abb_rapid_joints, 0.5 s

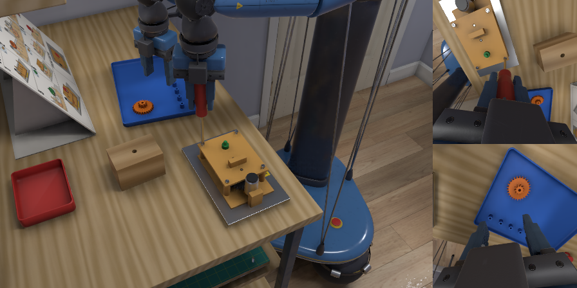R joints 40 -11 115 0 -104 -26, 299 -399 109, 0 0 -100, -24 -97 0, 60. L joints -51 39 59 0 -98 67, 446 -231 183, 0 0 -100, 28 -96 0, 27. Torso joints 841. Base. Camera 1045 14 723, -66 -23 -72, -34 94 0
T_ROB_R: MoveAbsJ [39.9,-10.6,114.5,0.0,-104.0,-26.2], vmax, fine, tool0;
T_ROB_R: g_MoveTo 60.2;
T_ROB_L: MoveAbsJ [-50.8,39.4,58.7,-0.2,-98.3,67.0], vmax, fine, tool0;
T_ROB_L: g_MoveTo 26.8;
Set_torso [841.0];
Set_base [0.0,0.0,0.0];

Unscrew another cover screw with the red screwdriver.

T_ROB_R: MoveAbsJ [39.9,-10.5,114.4,0.0,-104.0,-26.2], vmax, fine, tool0;
T_ROB_L: MoveAbsJ [-50.8,39.4,58.4,-0.2,-97.8,131.0], vmax, fine, tool0;
T_ROB_L: g_MoveTo 0.3;
Set_base [0.0,-0.1,0.0];
